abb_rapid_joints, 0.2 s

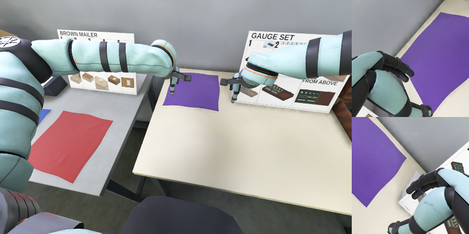R joints 120 50 -117 105 -128 57 -102, 560 -111 138, 0 0 -100, 100 -1 0, 53, tips 13 6 105, 18 71 105, 4 72 105. L joints 93 55 -81 105 81 -83 103, 561 117 138, 0 0 -100, -100 0 0, 53, tips 13 -6 104, 18 -72 105, 3 -73 105. Torso joints 238. Base. Head 11 46. Camera 139 17 515, 58 14 -80, 20 -98 -3
T_ROB_R: MoveAbsJ [119.7,49.9,-116.9,104.6,-128.4,57.1,-102.0], vmax, fine, tool0;
T_ROB_R: g_MoveTo 53.1;
T_ROB_R: Set_thumb [12.7,6.0,104.7];
T_ROB_R: Set_index [17.7,71.4,105.2];
T_ROB_R: Set_middle [3.6,72.1,105.4];
T_ROB_L: MoveAbsJ [92.7,54.9,-81.2,105.2,80.9,-83.0,102.8], vmax, fine, tool0;
T_ROB_L: g_MoveTo 53.4;
T_ROB_L: Set_thumb [12.8,-6.4,104.2];
T_ROB_L: Set_index [17.6,-72.2,105.2];
T_ROB_L: Set_middle [3.2,-72.5,105.4];
Set_torso [238.3];
Set_base [0.0,0.0,0.0];
Set_head [11.5,45.9];

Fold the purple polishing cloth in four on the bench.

T_ROB_R: MoveAbsJ [117.3,46.7,-116.2,98.2,-126.3,55.1,-104.8], vmax, fine, tool0;
T_ROB_R: g_MoveTo 45.4;
T_ROB_R: Set_thumb [12.7,7.0,104.7];
T_ROB_R: Set_index [17.7,70.4,105.3];
T_ROB_R: Set_middle [3.6,71.1,105.4];
T_ROB_L: MoveAbsJ [91.1,53.6,-80.9,100.0,79.6,-80.2,98.6], vmax, fine, tool0;
T_ROB_L: g_MoveTo 51.9;
T_ROB_L: Set_thumb [12.7,-7.0,104.2];
T_ROB_L: Set_index [17.6,-70.6,105.2];
T_ROB_L: Set_middle [3.1,-71.7,105.4];
Set_base [0.0,0.1,0.0];
